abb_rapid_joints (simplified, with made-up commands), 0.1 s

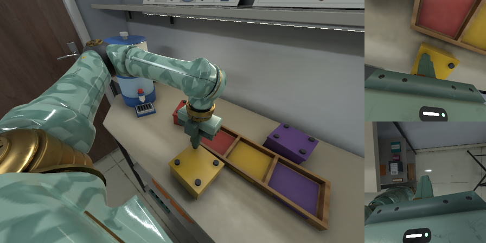R joints 121 130 -86 126 -112 99 -43, 294 -530 123, 49 9 -86, 16 -99 -1, 0. L joints 115 52 -96 131 133 -107 118, 391 194 83, -1 0 -100, 9 -100 0, 0. Torso joints 235. Base. Head 42 43. Camera 172 56 415, 54 49 -68, 67 -74 0
T_ROB_R: MoveAbsJ [121.2,130.4,-86.4,126.2,-112.3,98.8,-43.0], v10, fine, tool0;
T_ROB_R: g_MoveTo 0.0;
T_ROB_L: MoveAbsJ [114.8,52.4,-95.6,131.4,132.8,-106.7,117.6], v10, fine, tool0;
T_ROB_L: g_MoveTo 0.0;
Set_torso [235.4];
Set_base [0.0,0.0,0.0];
Set_head [42.0,42.9];

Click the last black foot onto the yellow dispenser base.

T_ROB_R: MoveAbsJ [121.2,130.2,-86.4,126.3,-112.4,98.9,-42.8], v10, fine, tool0;
T_ROB_L: MoveAbsJ [113.8,52.5,-95.9,131.5,131.5,-106.3,117.3], v40, fine, tool0;
Set_base [-0.1,0.0,0.0];
Set_head [41.9,42.9];
